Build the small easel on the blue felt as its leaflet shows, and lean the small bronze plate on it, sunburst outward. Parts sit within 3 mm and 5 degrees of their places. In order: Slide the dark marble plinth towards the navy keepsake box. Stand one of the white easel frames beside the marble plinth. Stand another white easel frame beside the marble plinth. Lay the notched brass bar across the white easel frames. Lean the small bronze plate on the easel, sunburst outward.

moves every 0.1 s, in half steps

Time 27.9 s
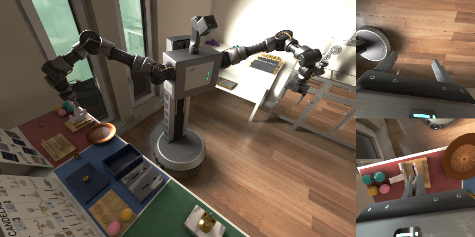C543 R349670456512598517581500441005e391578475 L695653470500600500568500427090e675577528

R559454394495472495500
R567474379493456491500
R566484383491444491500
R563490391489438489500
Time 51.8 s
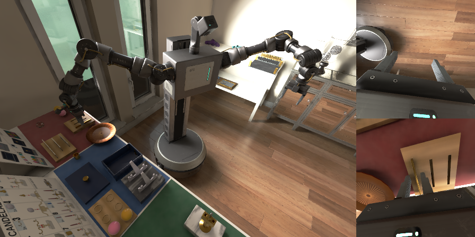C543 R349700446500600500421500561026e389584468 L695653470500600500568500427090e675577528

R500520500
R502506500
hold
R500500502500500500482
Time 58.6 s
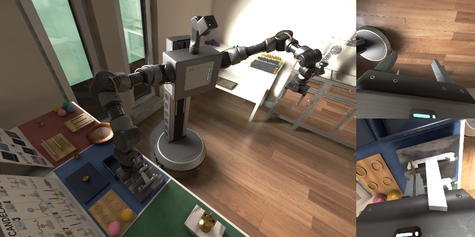C543 R457693345502600501567498574003e431592393 L695653470500600500568500427090e675576528

hold
hold
hold
hold
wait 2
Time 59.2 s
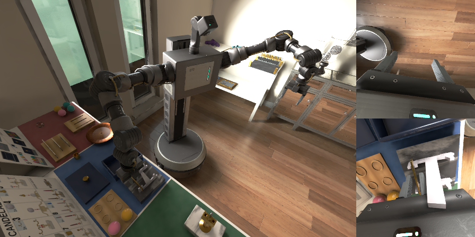C543 R457692345502600501567498574020e431592393 L695653470500600500568500427090e675576528

R500482500
R500462500
R502440500
R500428502
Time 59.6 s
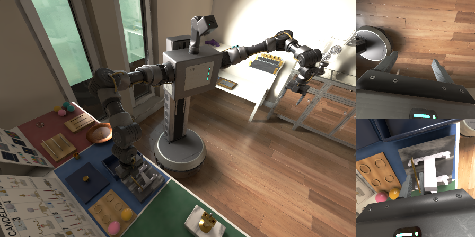C543 R457686345502600501567498574020e431589395 L695653470500600500568500427090e675576528

R500410500500502500500
R498394502500504498540
R491378507500510496500
R476374517497518492500e480430553
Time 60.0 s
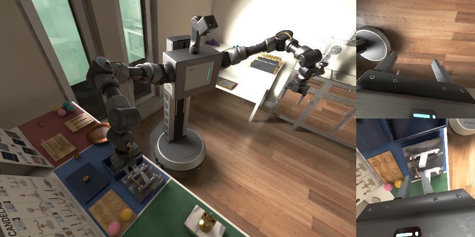C543 R456665345504600500569497572034e429579400 L695654470500600500568500427090e675576528

R446390535496528486500e449440579
R418420553496534480500e415468597
R405468562495534478500e395518594
R405500560497534478500e397538594
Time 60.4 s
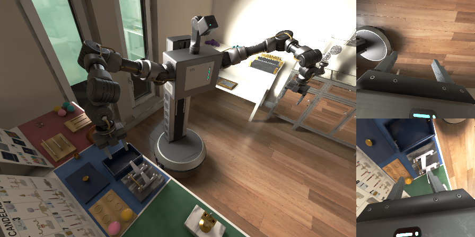C543 R442648354515599494582491556060e414573418 L695653470500600500568500427090e675576527

R409522560499534478500e413538592
R414526557499532478500e432518597 L502500500
R415526561499532476500e446508598
R408528566501534474500e448518601
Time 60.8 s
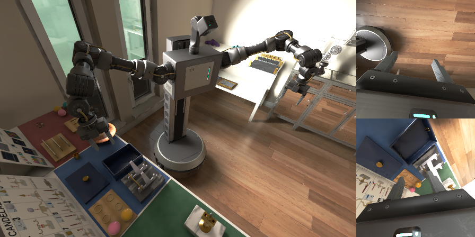C543 R425653365529595488590477537060e399578437 L695653470500600500568500427090e675577528

R398534573500538472500e450530603 L498500500
R395540576500540468500
R395540576502538466500
R395538580502538466500
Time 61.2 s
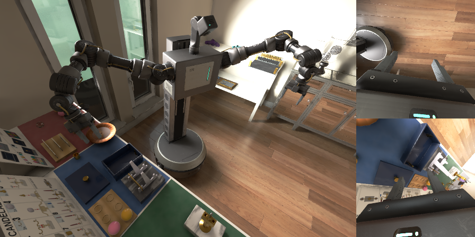C543 R404660380546586479589456513060e389585457 L694653470500600500568500427090e675577528

R398536583502536466500
R404534589502534466500 L502500500
R409532596503534463500
R416528605503532463500
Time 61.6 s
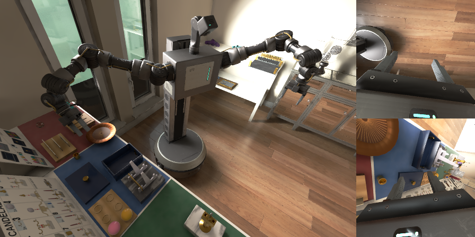C543 R385667397559574467576435492060e385594471 L695653470500600500568500427090e675577528

R425522612503530463500
R438516619506526465500
R445514626506524467500
R453518627505518473500
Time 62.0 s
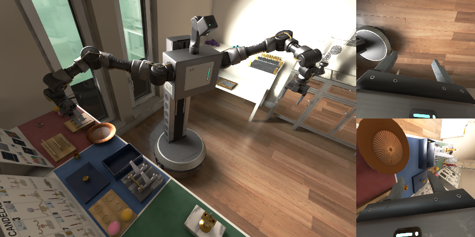C543 R372670417568560457557421478060e384600479 L695653470500600500568500427090e675577528

R459526622503512479500
R474544598504506485500
R492558564503502492500
R506556530
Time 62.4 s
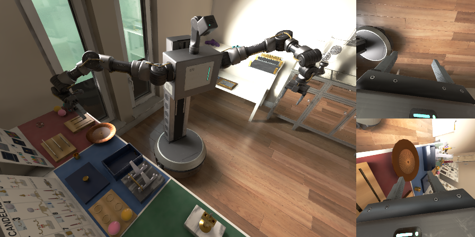C543 R365678441572551453543414472060e383607482 L695653470500600500568500427090e675577528

R511542507
R508522497
R503510496
hold
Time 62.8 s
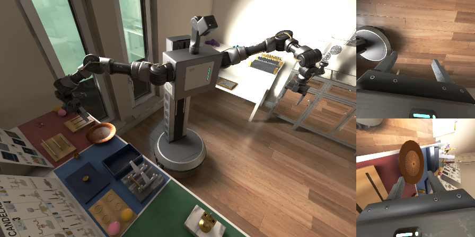C543 R366684441572551453543414472060e383611482 L695653470500600500568500427090e675577528

hold
R500500500
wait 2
R504520498
R511542495
